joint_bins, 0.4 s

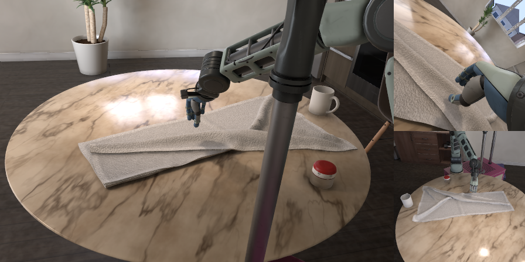R joints -53 25 27 102 -54 31 64, 482 582 846, 0 0 -100, 63 78 0, 30, tips 13 18 104, 18 60 105, 3 61 105, -11 61 102, -24 63 92. Camera -310 122 1337, 75 43 -50, 52 -85 5

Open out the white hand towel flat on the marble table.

84 156 118 87 114 175 182 96 128 128 128 128 128 128 128 128 128 128 128 128 128 128 128
